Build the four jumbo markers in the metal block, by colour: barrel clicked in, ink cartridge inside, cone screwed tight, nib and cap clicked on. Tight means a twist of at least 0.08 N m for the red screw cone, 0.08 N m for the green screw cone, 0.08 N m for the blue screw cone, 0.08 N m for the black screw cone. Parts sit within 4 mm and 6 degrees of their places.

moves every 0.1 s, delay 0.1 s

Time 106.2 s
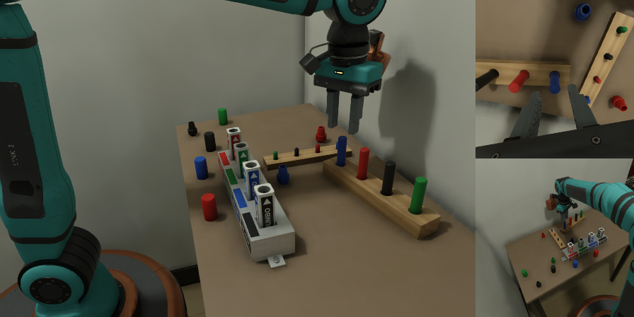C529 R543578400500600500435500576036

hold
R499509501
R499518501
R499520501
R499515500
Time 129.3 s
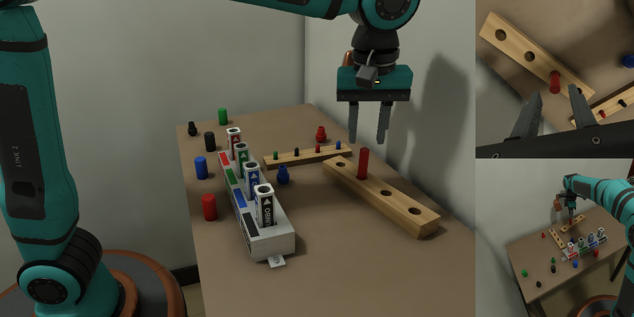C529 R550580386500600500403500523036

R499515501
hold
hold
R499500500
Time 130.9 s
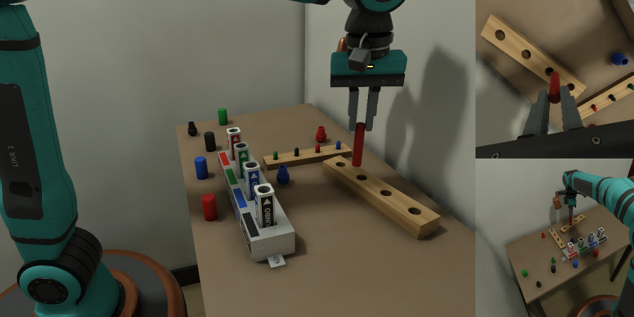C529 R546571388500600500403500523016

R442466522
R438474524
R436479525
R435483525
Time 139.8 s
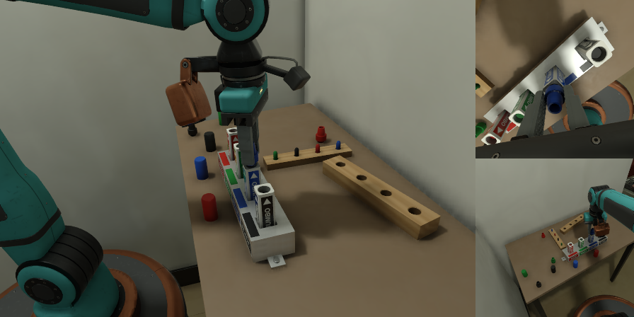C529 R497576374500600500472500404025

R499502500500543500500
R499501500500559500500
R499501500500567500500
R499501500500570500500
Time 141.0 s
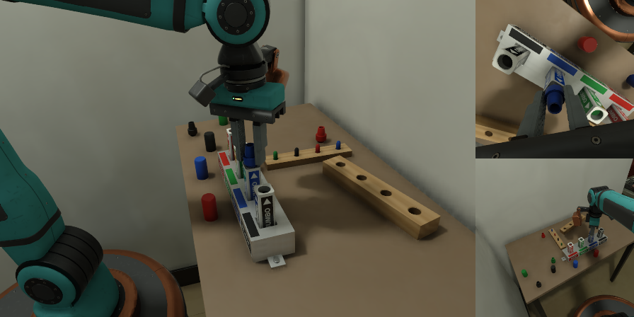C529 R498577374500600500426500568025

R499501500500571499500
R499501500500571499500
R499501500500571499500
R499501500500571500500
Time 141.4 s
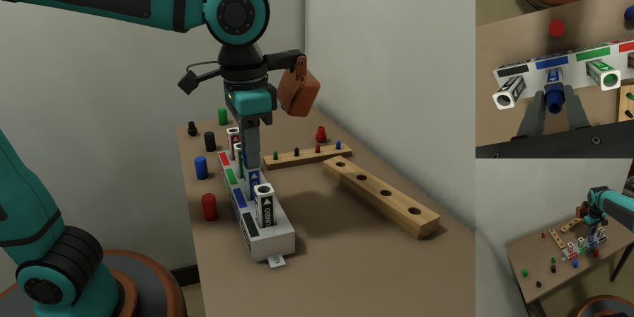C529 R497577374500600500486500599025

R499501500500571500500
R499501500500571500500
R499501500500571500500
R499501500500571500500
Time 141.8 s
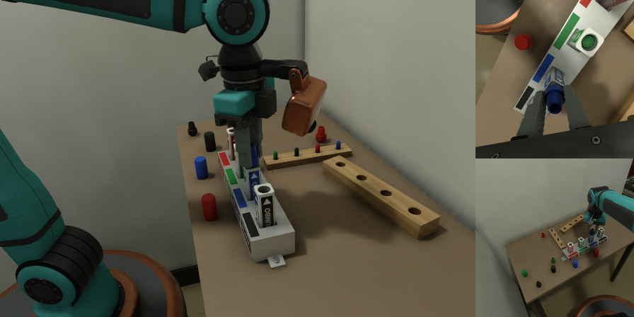C529 R497577374500600500568500574025

R499501500500571500500
R499501500500571499500
R499501500500571499500
R499501500500571500500
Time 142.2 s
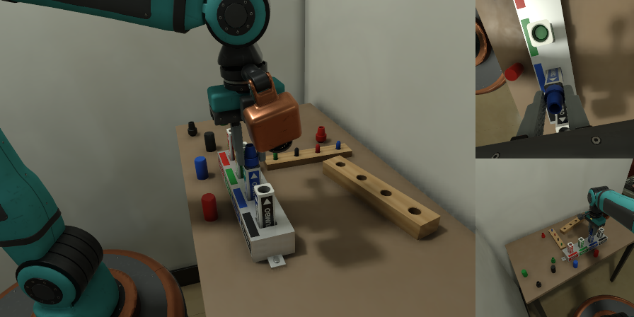C529 R497577374500600500600500504025

R500501500500571500500
R500501500500571500500
R500501500500571500500
R499501500500571500500
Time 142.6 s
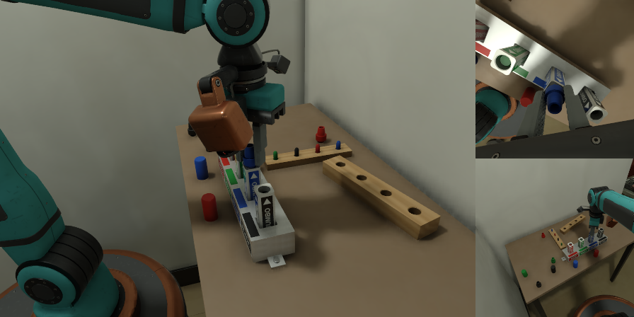C529 R497577374500600500579500439025

R499501500500567500500
R499501500500549499500
hold
hold
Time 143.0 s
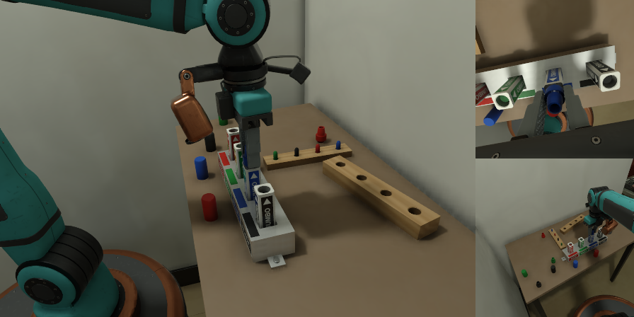C529 R498577374500600500519500402025

R499501500500504500500
hold
hold
hold
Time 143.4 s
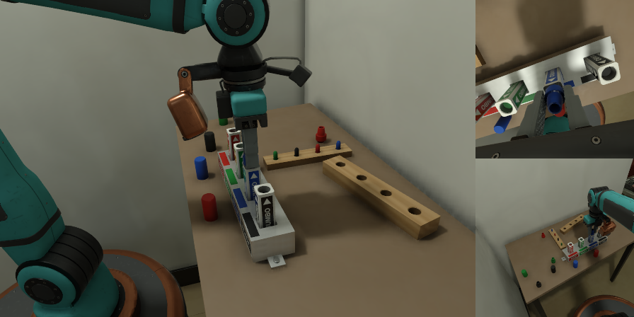C529 R498577374500600500509500400025

R499499500
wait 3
R499500500500477500510
R499500500500454500500
R499500500500435500500
R499500500500428500500
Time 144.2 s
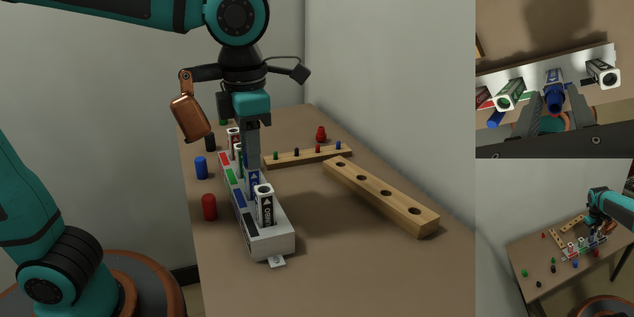C529 R498577374500600500528500404035

R499499500500426500500
R499499500500426500500
R499499500500426499500
R499499500500426499500
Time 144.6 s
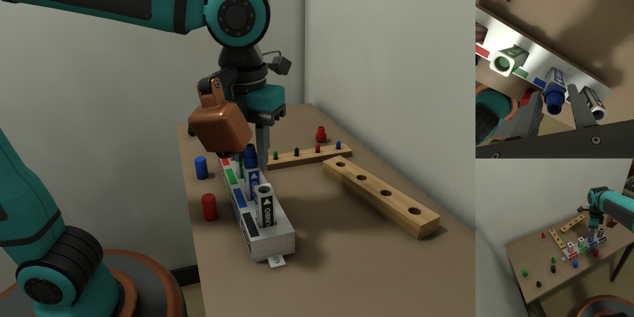C529 R498577374500600500593500464035

R499498500500425499500
R499498500500425500500
R499498500500425500500
R499499500500426500500
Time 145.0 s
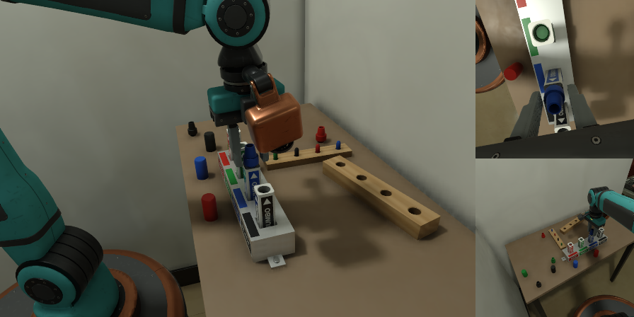C529 R498577374500600500593500536035

R499499500500426499500
R499499500500426499500
R499499500500425500500
R499498500500425500500
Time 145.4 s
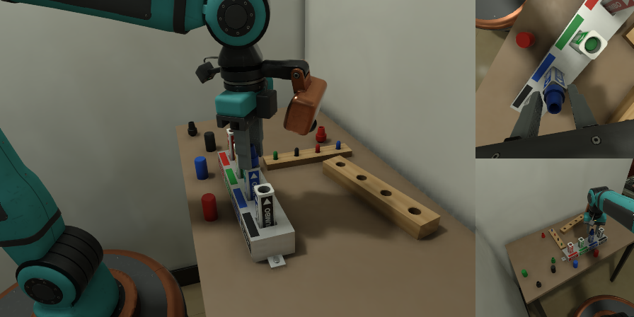C529 R498577374500600500527500596035

R499498500500425500500
R499498499500426500500
R499499499500426500500
R499499500500426500500
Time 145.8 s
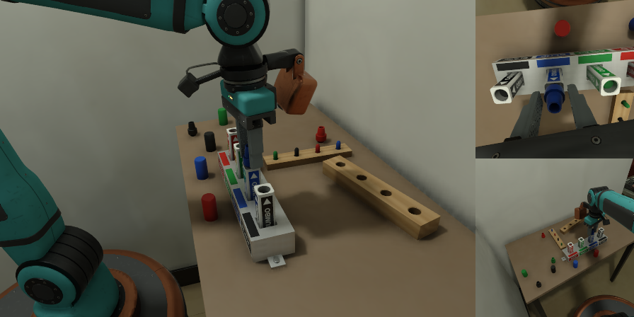C529 R498577374500600500455500589035

R499499500500425500500
R499499500500429500500
R499499500500447500500
R499499500500471500487
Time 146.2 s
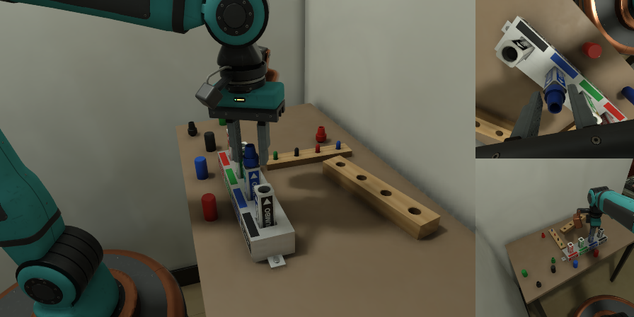C529 R498577374500600500404501528035

R499499500500508500500
R499499500500539500500
R499499500501560500500
R499499500501569500500
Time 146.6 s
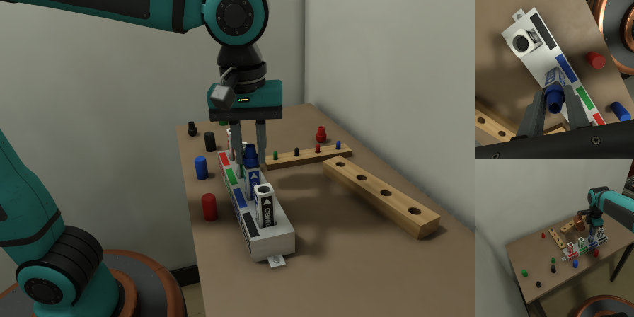C529 R498577374500600500404500528026

R499499500500572500500
R499499500500573500500
R499499500500573500500
R499499500500573500500
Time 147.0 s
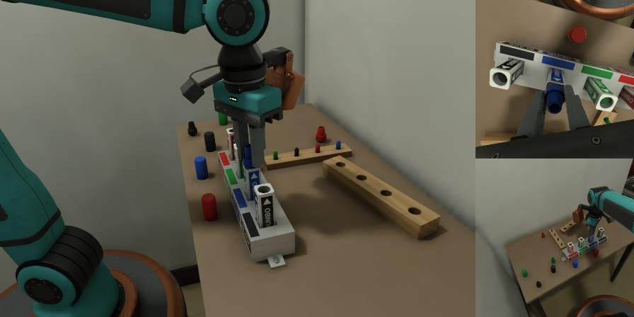C529 R498577374500600500453500588026

R499499500500573500500
R499499500500573499500
R499499500500574499500
R499499500500574499500
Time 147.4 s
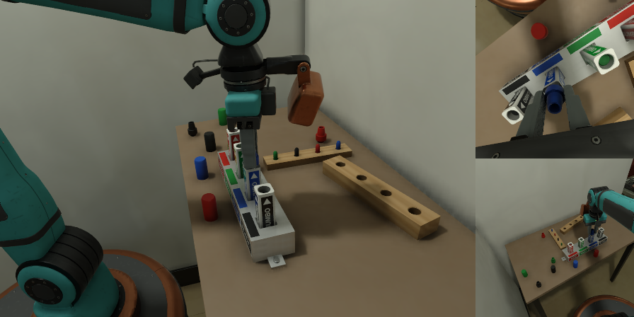C529 R497577374500600500522500597026

R500499500500573499500
R500499500500573500500
R500499500500573500500
R500499500500573499500
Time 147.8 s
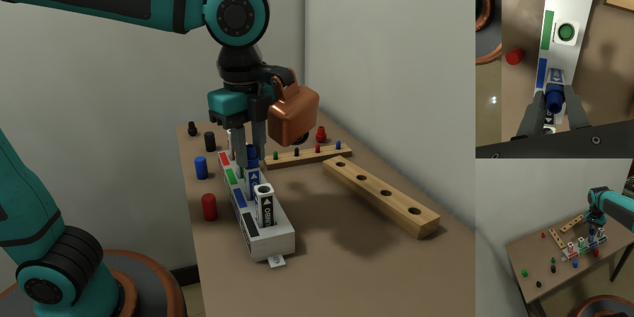C529 R497577374500600500587500550026

R499499500500573499500
R499499500500573499500
R499499500500573500500
R500499500500573500500
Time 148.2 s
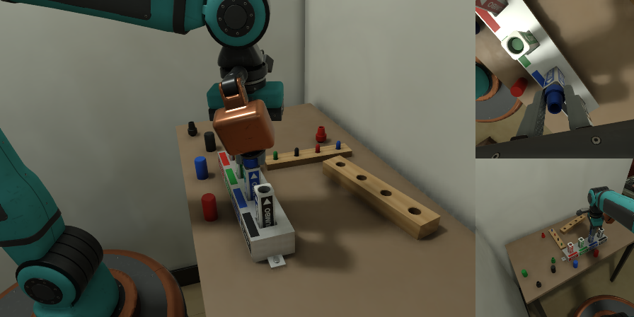C529 R497577374500600500592500461026

R500499500500573500500
R500499500500570500500
R500499500500553500500
R499498500500529499510
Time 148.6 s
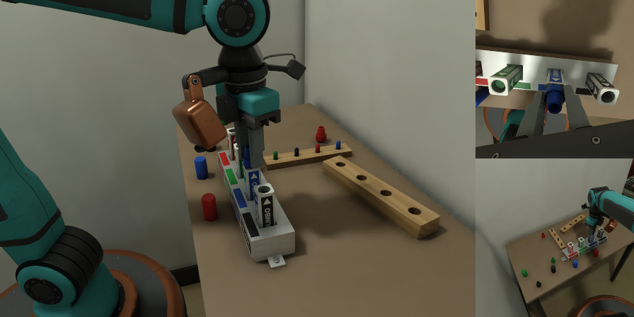C529 R497577374500600500536500407026

R499498500500492499509
R499498500500460499500
R499499500500438500500
R499499500499429500500
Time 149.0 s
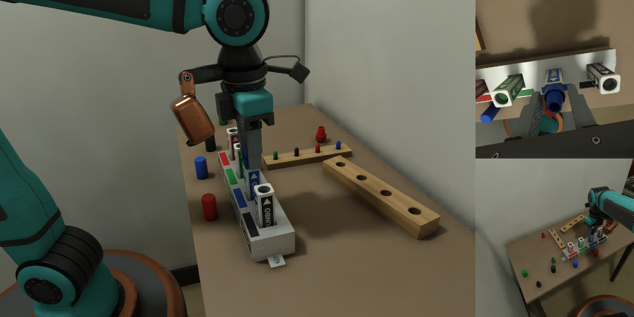C529 R498577374500600500545500411035

R499499500499427500500
R499499500500426499500
R499499500500426500500
R499499500500425500500
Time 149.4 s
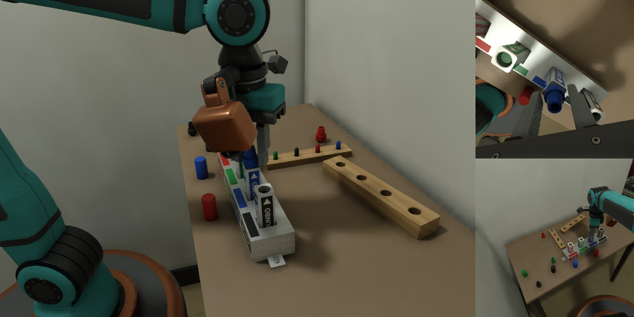C529 R498577374500600500592500462035

R499499500500425500500
R499499500500425499500
R499499500500426499500
R499499500500426499500
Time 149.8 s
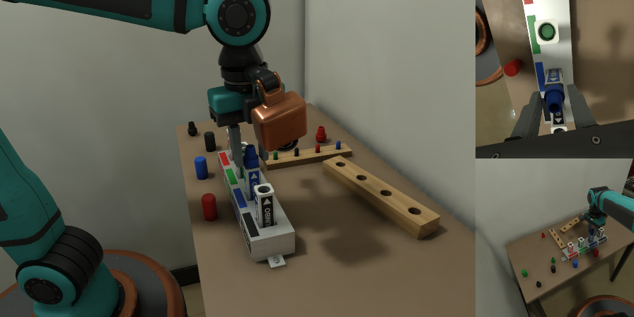C529 R498577374500600500585500552035

R499499500500426500500
R499499500500425500500
R499499500500425500500
R499499500500425500500
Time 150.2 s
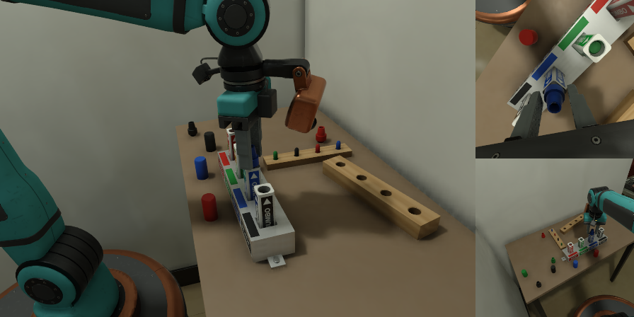C529 R498577374500600500518500598035

R499499500500426500500
R499499500500426500500
R499499500500426500500
R499499500500425500500
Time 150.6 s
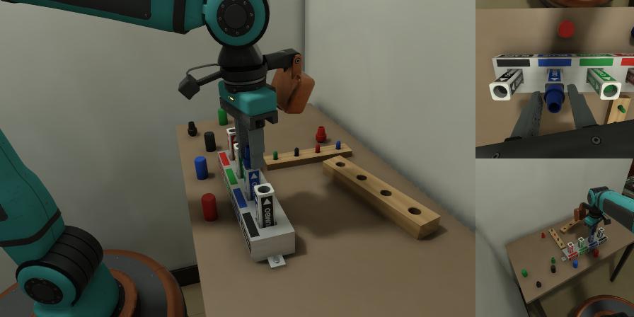C529 R498577374500600500440500580035

R499499500500425500500
R499499500500429500500
R499499500500447500500
R499499500500468500500
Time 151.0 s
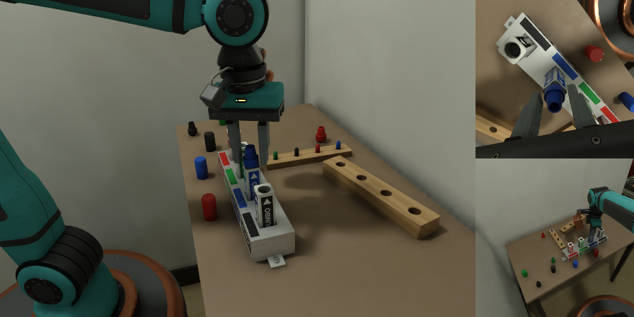C529 R498577374501600500401501511035

R499499500500485500500
hold
hold
hold
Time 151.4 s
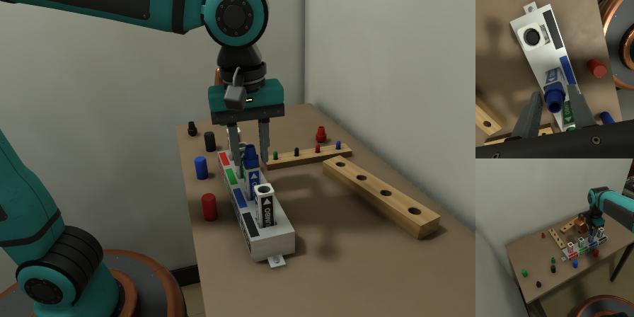C529 R497577374501600500400501491035

hold
R499499500500523500488
R499499500500546500500
R499499500500564500500
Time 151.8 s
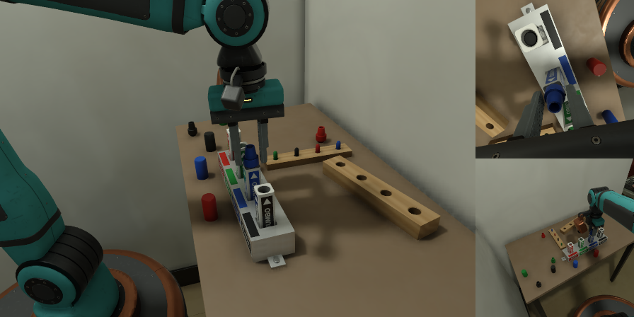C529 R497577374500600500400500502026

R499499500500570500500
R499499500501572500500
R499499500501573500497
R499499500500573500500
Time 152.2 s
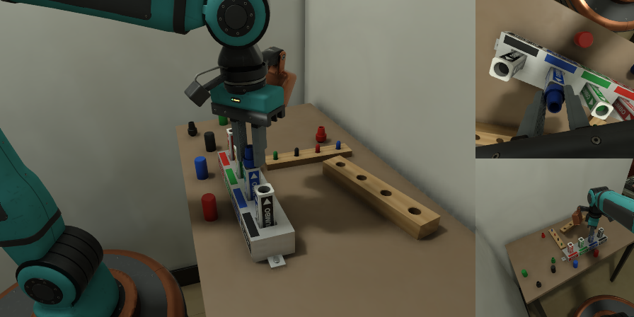C529 R498577374500600500438500578025

R499499500500573500497
R499499500500573500500
R499499500500573500500
R499499500500573500500
